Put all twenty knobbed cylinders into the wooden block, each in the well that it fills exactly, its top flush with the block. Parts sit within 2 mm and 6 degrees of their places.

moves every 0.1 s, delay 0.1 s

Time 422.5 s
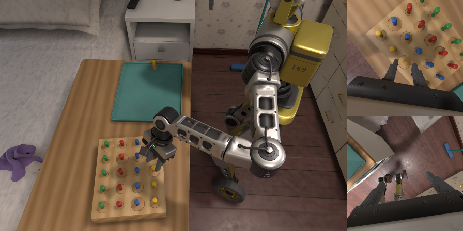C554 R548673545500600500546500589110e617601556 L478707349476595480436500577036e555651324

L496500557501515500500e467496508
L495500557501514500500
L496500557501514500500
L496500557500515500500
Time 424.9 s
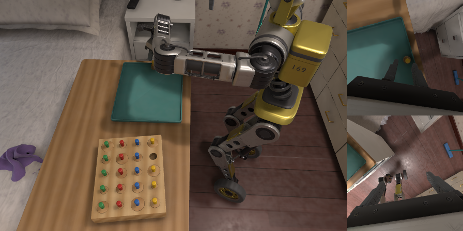C554 R548673545500600500546500589110e617601556 L470711492474595516553500585036e491644411

L498510504
L499505499
hold
hold
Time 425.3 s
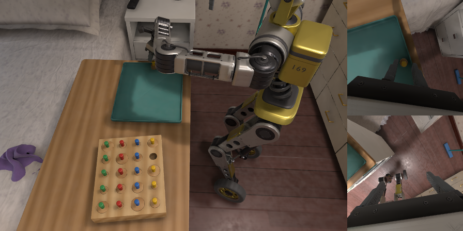C554 R548673545500600500546500589110e617601556 L470715494474595517555500583036e492647415

hold
L500500500
L500502500
L501511500
L502520499
L501520499
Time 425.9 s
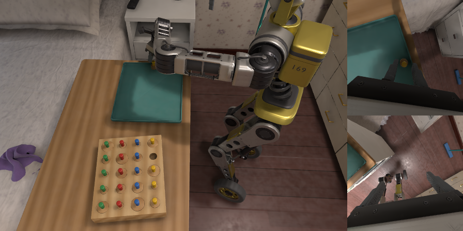C554 R548673545500600500546500589110e617601556 L470717494474595517555500583036e492648415

L500513500
L500506500
hold
hold
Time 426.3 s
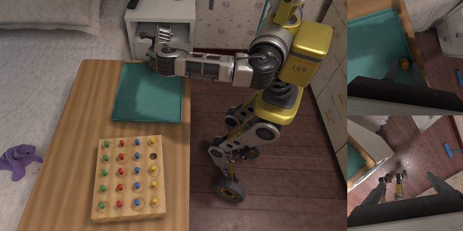C554 R548673545500600500546500589110e617601556 L470723494474595517555500583036e492651416

L500500500
L500500500500500500464
hold
hold
hold
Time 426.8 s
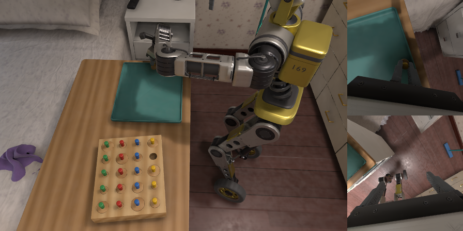C554 R548673545500600500546500589110e617601556 L470723494474595517555500583015e492651416

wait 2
L500486500
L500470500
L500456500
L500452496500499500500
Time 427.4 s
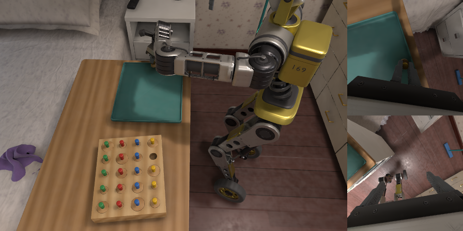C554 R547673545500600500546500589110e617601556 L470717494474595517555500583015e492648415

L501460479500495500500
L502474460500490499500
L502487449500487499500
L502495446500486500500
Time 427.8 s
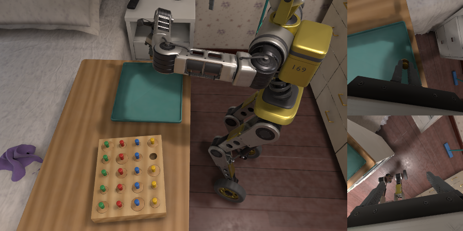C554 R548673545500600500546500589110e617601556 L471701486473595516549500587015e490639406

L502500444499485500500
L502501443499485499500
L502501444500486499500
L502501444500486500500e512498454
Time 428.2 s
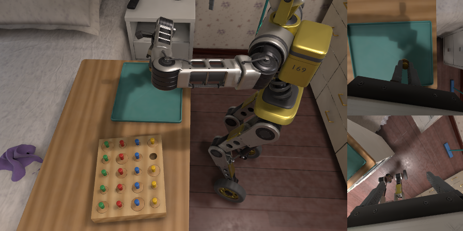C554 R548673545500600500546500589110e617601556 L472699462470595510530500595015e491638386

L502501444499485500500
L503501444499485500500
L503501444500485500500
L503500444500486500500
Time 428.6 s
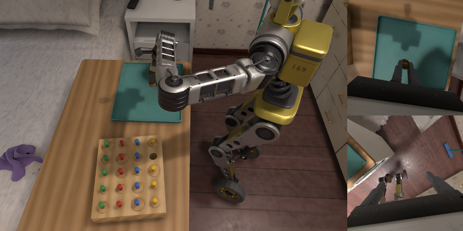C554 R548673545500600500546500589110e617601556 L473700439469595503509500600015e497638366

L503500444499486499500
L502500445499486499500
L502500445499485500500
L503500444500485500500
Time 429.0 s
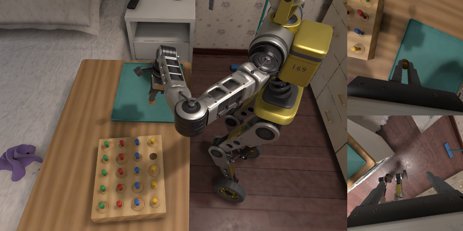C554 R548673545500600500546500589110e617601556 L474700415470595497488500599015e509641347

L503500444500486500500
L503501444500486500500
L503501445499486500500
L504500445499485500500e540512482
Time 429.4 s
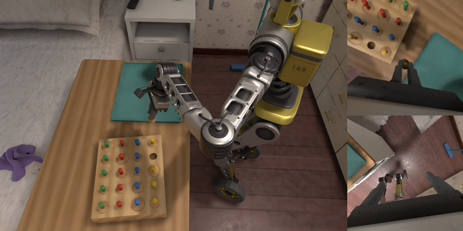C554 R548673545500600500546500589110e617601556 L475700391471595491467499595015e526646333

L503502445499485500500
L503507447500486500500
L503515459500490500500
L502521473499493500500
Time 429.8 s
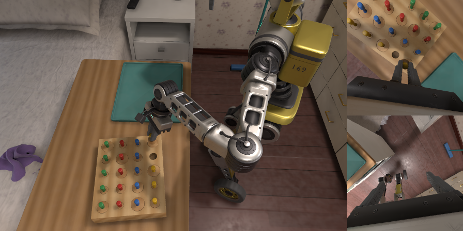C554 R548673545500600500546500589110e617601556 L476701368473595484448500586015e543650327

L500518487
L500511496500499500500
L500505500
hold
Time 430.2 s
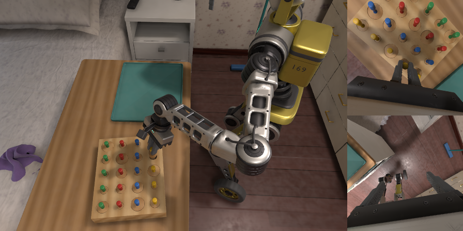C554 R547673545500600500546500589110e617601556 L476708361475595482443500582015e547650325

hold
L500504502
L501507503
L501509502
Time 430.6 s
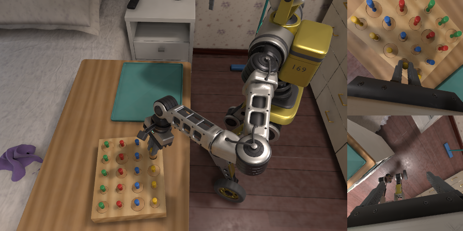C554 R548673545500600500546500589110e617601556 L476709361475595482443500582015e546650326

L501510501
L500512500
L501514500e500503500
L501515501
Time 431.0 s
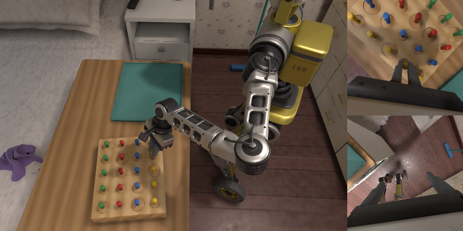C554 R548673545500600500546500589110e617601556 L477713361475595482443500582015e546649326

L500507500
L500503501
hold
hold
